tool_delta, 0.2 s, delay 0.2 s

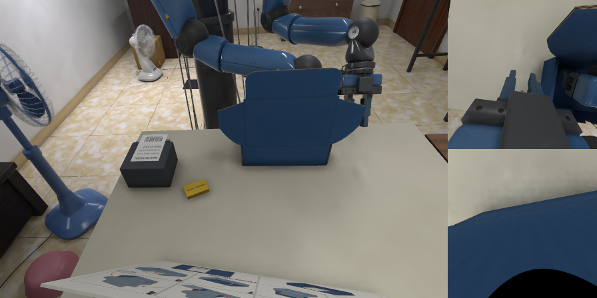R 172 502 556, -1 99 -17, -100 0 7, 57. L 320 427 567, -5 86 -51, -100 -1 7, 28. Base. Camera 1323, -5 65 75, 100 8 0

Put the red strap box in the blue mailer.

R500501499500500500513 L500500500 B500500500
